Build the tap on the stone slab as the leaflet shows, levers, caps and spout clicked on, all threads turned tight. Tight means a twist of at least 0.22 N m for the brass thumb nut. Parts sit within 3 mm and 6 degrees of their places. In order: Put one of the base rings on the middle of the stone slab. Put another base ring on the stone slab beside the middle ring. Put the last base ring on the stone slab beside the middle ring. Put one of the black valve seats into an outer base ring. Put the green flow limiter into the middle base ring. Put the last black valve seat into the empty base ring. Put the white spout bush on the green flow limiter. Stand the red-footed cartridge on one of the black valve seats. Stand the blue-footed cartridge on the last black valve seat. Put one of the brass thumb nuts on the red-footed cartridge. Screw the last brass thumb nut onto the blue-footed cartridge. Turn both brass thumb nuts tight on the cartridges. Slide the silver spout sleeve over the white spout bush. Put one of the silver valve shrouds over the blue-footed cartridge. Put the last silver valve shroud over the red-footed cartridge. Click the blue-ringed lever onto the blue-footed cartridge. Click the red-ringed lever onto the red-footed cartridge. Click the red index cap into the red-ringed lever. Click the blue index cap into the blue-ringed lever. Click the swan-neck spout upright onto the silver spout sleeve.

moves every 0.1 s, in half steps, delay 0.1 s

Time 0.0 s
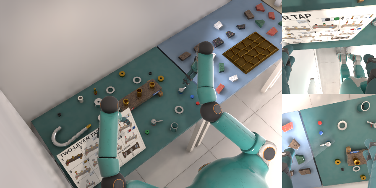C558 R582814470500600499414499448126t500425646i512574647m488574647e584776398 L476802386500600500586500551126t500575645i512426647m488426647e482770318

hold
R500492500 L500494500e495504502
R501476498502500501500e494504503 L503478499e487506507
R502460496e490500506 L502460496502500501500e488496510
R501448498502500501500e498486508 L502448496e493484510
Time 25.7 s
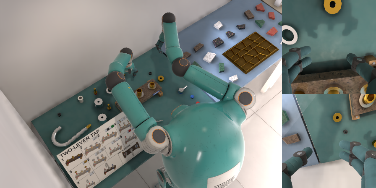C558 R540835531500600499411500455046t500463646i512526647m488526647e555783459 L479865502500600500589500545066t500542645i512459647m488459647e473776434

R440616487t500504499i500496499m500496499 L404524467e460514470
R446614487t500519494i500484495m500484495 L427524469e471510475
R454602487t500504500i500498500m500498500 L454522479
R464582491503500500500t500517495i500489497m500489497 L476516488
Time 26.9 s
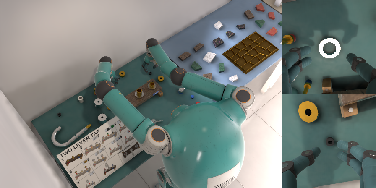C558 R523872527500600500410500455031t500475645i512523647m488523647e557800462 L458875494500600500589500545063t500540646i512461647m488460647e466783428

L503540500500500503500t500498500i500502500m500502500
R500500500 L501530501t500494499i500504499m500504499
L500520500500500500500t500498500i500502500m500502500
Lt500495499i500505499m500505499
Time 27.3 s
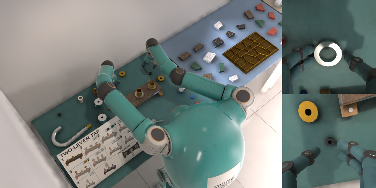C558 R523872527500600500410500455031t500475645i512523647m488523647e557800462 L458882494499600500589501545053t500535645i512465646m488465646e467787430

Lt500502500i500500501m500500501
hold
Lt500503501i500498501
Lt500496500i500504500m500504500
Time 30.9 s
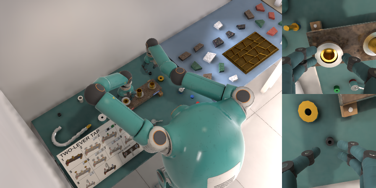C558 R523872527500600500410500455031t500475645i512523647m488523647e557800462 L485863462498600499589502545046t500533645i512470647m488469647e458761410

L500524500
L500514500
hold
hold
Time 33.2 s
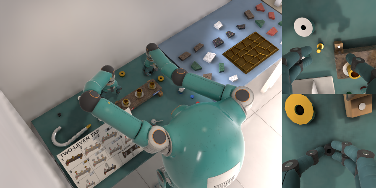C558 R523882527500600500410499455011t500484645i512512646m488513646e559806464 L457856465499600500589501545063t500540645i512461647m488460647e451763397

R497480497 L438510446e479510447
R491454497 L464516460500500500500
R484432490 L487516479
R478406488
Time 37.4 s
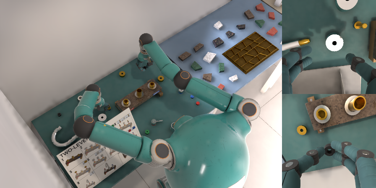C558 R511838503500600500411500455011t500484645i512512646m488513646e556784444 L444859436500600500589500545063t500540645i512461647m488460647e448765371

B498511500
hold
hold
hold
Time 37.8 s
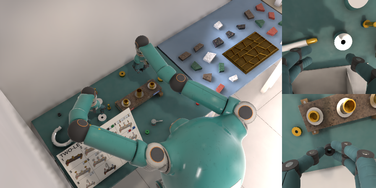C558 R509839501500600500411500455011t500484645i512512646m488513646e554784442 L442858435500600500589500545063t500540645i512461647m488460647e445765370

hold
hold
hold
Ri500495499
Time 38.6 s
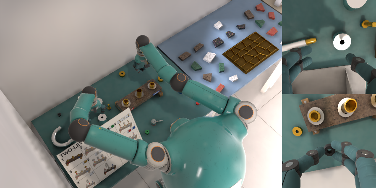C558 R508838501500600500411500455011t500484645i512512647m488513646e554784442 L442859435500600500589500545063t500540645i512461647m488460647e445765370

hold
R497496500
hold
R500500500
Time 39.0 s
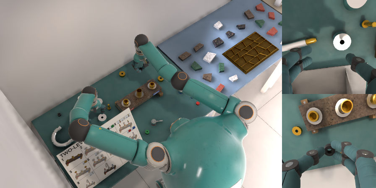C558 R507836501500600500411500455011t500484645i512512647m488513646e555783444 L442858435500600500589500545063t500540645i512461647m488460647e445765370

hold
hold
B500500499
B500500489
B500500472
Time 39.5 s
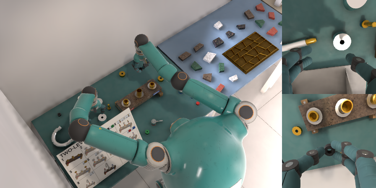C558 R508836501500600500410500455011t500484645i512512647m488513646e556783444 L443858436500600500589500545063t500540645i512461647m488460647e446765371

B500500456
B500499447
B500499448
B500500458
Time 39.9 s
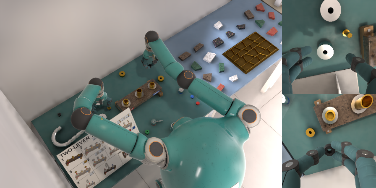C558 R527836509500600500405500468011t500484645i512512647m488513646e567783446 L454859453500600500595500532063t500540645i512461647m488460647e448765391

B500500474
hold
hold
hold
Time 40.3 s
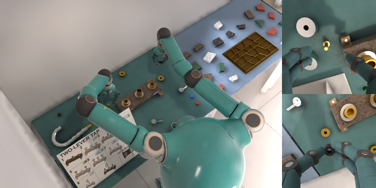C558 R536836512499600500403499474011t500484645i512512647m488513646e571783446 L459858461500600500597500526063t500540645i512461647m488460647e449765397

hold
hold
R514494516508498491500
R528486534519494481500
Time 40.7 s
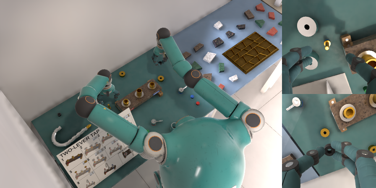C558 R536836513501600501403501474011t500484645i512512647m488513646e571783447 L459858461500600500597500526063t500540645i512461647m488460647e449765397

R544474554530490471500
R557466571537488464500
R568454587544484456500
R577446600550484451500
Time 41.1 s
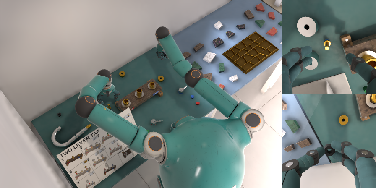C558 R548829527523594525409530470011t500484645i512512647m488513646e573784449 L459858461500600500597500526063t500540645i512461647m488460647e449765397

R576440601551484449500
R574436600551482449500
R567432596551482449500
R562432590551482449500
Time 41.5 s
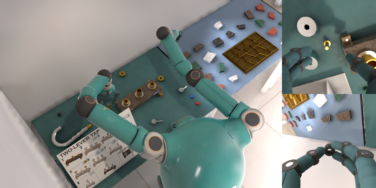C558 R565815550548564561432571479011t500484645i512512647m488513646e574789450 L459858461500600500597500526063t500540645i512461647m488460647e449765397

R557432583552482450500
R549432573553482448500
R536434560552484447500
R526438549551484449500
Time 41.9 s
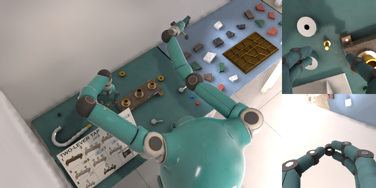C558 R577799568554515583466594505011t500484645i512512647m488513646e577801452 L459858461500600500597500526063t500540645i512461647m488460647e449765397

R516446536552482450500
R505452522552480450500
R492460505551482449500
R480464490551482449500
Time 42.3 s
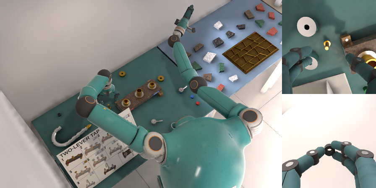C558 R580785575539464585500592539011t500484645i512512647m488513646e587815457 L459858461500600500597500526063t500540645i512461647m488460647e449765397

R469476474552482450500
R460484459552482450500
R449492445551482449500
R439498431552480447500
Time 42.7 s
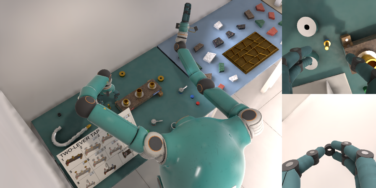C558 R571779567507425566524565572011t500484645i512512647m488513646e599823461 L459858461500600500597500526063t500540645i512461647m488460647e449765397

R431510417551480449500
R426518407552482450500
R421526396552482450500
R416530389552482450500
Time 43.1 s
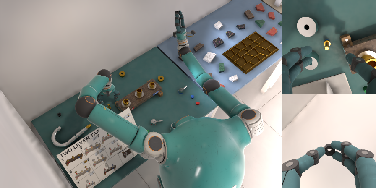C558 R554782548467411532530522593011t500484645i512512647m488513646e606827462 L459858461500600500597500526063t500540645i512461647m488460647e449765397

R413540382552482450500
R412542380552482450500e521518497
R413548378553482448500e520514498
R417552380552482450500e521508504
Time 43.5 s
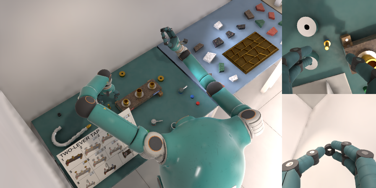C558 R534792522433426493516476596011t500484645i512512647m488513646e611832461 L459858461500600500597500526063t500540645i512461647m488460647e449765397

R421558385552482450500e521498508
R425558390552482450500e518488513
R431554396554480451500
R440556404552480450500
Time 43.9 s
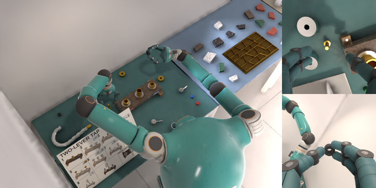C558 R516806496414466461488441579011t500484645i512512647m488513646e615831463 L459858461500600500597500526063t500540645i512461647m488460647e449765397

R449554416552482450500
R459554430551482452500
R471548444551482449500
R481544458551484449500
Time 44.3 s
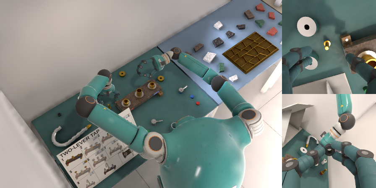C558 R505820478418517446453426548011t500484645i512512647m488513646e614817468 L459858461500600500597500526063t500540645i512461647m488460647e449765397

R494538472551482449500
R505532489551482449500i500494497
R516522505551484449500
R526514519550484451500
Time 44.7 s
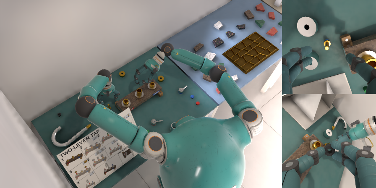C558 R505829473441566453422439513011t500484645i512512646m488513646e606798470 L459858461500600500597500526063t500540645i512461647m488460647e449765397

R538504533551482449500
R545498545551482449500
R548490551546484453500
R549486554540486459500
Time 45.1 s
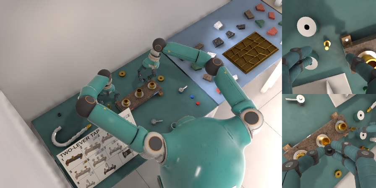C558 R515831482477595479405473484011t500484645i512512646m488513646e596782465 L459858461500600500597500526063t500540645i512461647m488460647e449765397

R541484547532490468500
R530488535524492477500
R516494519513496487500
hold
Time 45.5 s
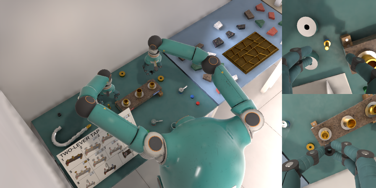C558 R523828492499600499403499474011t500484645i512512646m488513646e592776462 L459859461500600500597500526063t500540645i512461647m488460647e449765397

hold
R500500500
R500504500
R499522502500498500500
R499546506500496500500
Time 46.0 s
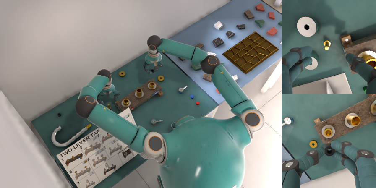C558 R524829492500600500403500474011t500484645i512512646m488513646e592777463 L459858461500600500597500526063t500540645i512461647m488460647e449765397

R496578510500492500500
R496596514500488500500
R496596514500488500500
R496578510501492503500
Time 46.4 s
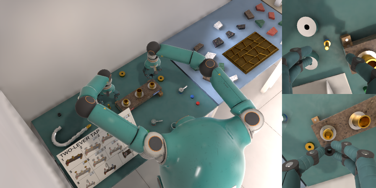C558 R523847495500600500405500468011t500484645i512512646m488513646e590788463 L459859461500600500597500526063t500540645i512461647m488460647e449765397

R499552506502496501500
R500532504500498500500
R499514502
hold
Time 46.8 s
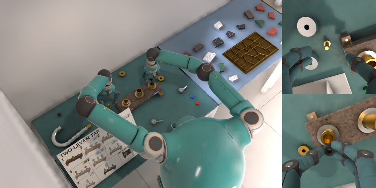C558 R523857496500600500406500465011t500484645i512512646m488513646e589792462 L459858461500600500597500526063t500540645i512461647m488460647e449765397

hold
R506502490
R512506477
R510506480
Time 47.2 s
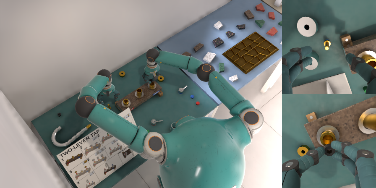C558 R524858494500600500406500465011t500484645i512512646m488513646e593792464 L459858461500600500597500526063t500540645i512461647m488460647e449765397

R506504490
R502508497i500495499
R500510500
R500508500
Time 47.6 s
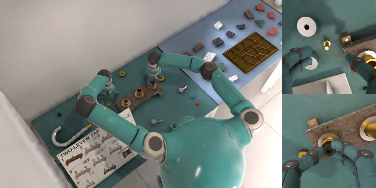C558 R525859492500600500406500465011t500484645i512512646m488513646e594793465 L459858461500600500597500526063t500540645i512461647m488460647e449765397

hold
hold
Rt500507498i500496499m500494498
R500504500500498500500t500502499i500499499m500498499
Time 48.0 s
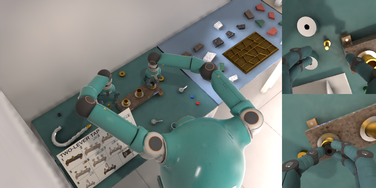C558 R525860492499600500406499465011t500484645i512512647m488513646e594793465 L459858461500600500597500526063t500540645i512461647m488460647e449765397

Rt500499500i500501500m500501500
Rt500498500i500503500m500503500
Rt500497499i500504500m500504500
R500500496t500497500i500505501m500505501
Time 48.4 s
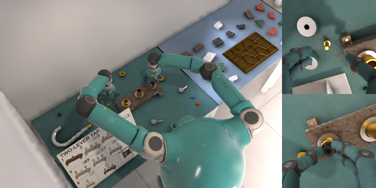C558 R525860492499600500407499464015t500481645i512513646m488514646e594793465 L459859461500600500597500526063t500540645i512461647m488460647e449765397

R499494478500498500500t500490500i500516501m500514501
R496488457500490500500t500492501i500517501m500515501e512496507
R491490424500472500500t500495500i500509500m500509500
R488498394500456500500t500499500i500502500m500502500
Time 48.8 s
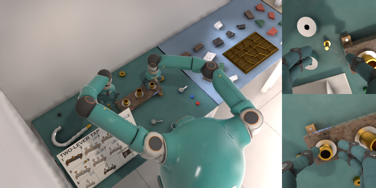C558 R524858482499600500411499455038t500473645i512528647m488528647e597792466 L459858461500600500597500526063t500540645i512461647m488460647e449765397

R488506379501442498500
R487514374499434497500
R488518372498430499500i500499500m500499500
R487522374498430499500
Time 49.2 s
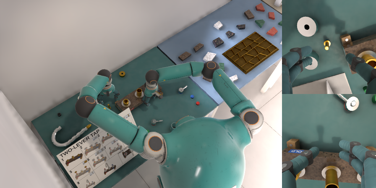C558 R521861455500600501442500418037t500473645i512527647m488527647e594792465 L459858461500600500597500526063t500540645i512461647m488460647e449765397

R487526374498432499500
R488530379500440500500
R490532395500456500500
R491532419498472499500
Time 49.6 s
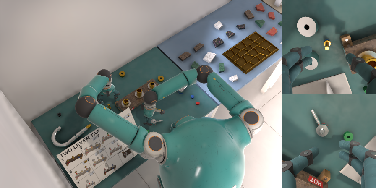C558 R518867429500600501483501401036t500473645i512526647m488526647e585795460 L459858461500600500597500526063t500540645i512461647m488460647e449765397

R494526449497486501500
R497520475
R499512490
hold
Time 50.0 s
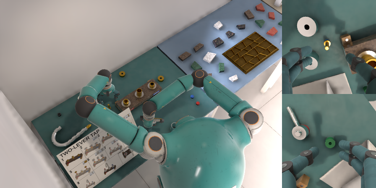C558 R518871421500600500490500401036t500473645i512526647m488526647e582798457 L459858461500600500597500526063t500540645i512461647m488460647e449765397

hold
hold
R499514502t500505500i500495500m500494500
R496530502
R497538501t500505500i500495500m500494500
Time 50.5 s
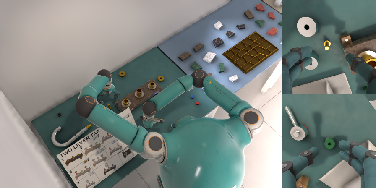C558 R517874422500600500489500401032t500475645i512524647m488524647e582800456 L459858461500600500597500526063t500540645i512461647m488460647e449765397

R497538501t500505500i500494500m500494500
R497528501t500505500i500495500m500494500
R500516500t500505500i500494500m500494500
Rt500505500i500494500m500494500
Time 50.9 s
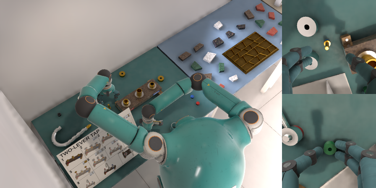C558 R517881422500600500489500401019t500481645i512518647m488517647e581803455 L459858461500600500597500526063t500540645i512461647m488460647e449765397

Rt500501499i500498499m500498499
Rt500505498i500496498m500496498
Rt500509496i500494497m500494497
Rt500510496i500493497m500493497
hold
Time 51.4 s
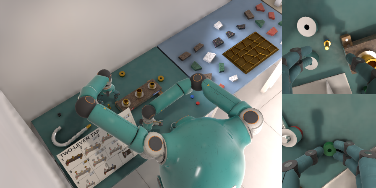C558 R517881422500600500489500401016t500482645i512516646m488515646e581803456 L459859461500600500597500526063t500540645i512461647m488460647e449765397

hold
R499496502
R498480511
R497458524
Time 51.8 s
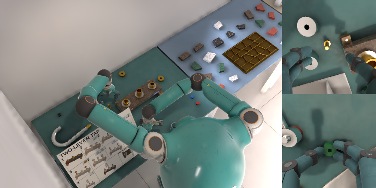C558 R517880422500600500489500401016t500482645i512516646m488515646e581802456 L459858461500600500597500526063t500540645i512461647m488460647e449765397

R494436548
R493420568
R491414586
R490414592501500498500
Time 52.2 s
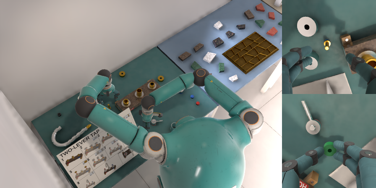C558 R516865434500600500489500401016t500482645i512516646m488515646e586793460 L459858461500600500597500526063t500540645i512461647m488460647e449765397

R489420594
R491432591
R493460576
R492484554
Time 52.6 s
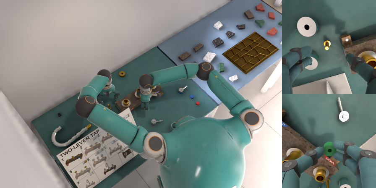C558 R513849454500600500489500401016t500482645i512516646m488515646e588786461 L459858461500600500597500526063t500540645i512461647m488460647e449765397

R496496528
hold
hold
hold
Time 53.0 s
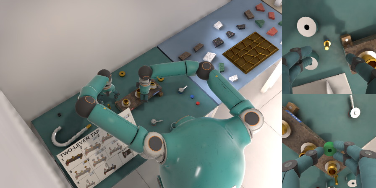C558 R513848460500600500489500401016t500482645i512516646m488515646e587786461 L459858461500600500597500526063t500540645i512461647m488460647e449765397

B504502500
B515508501
B529514502
B538519502
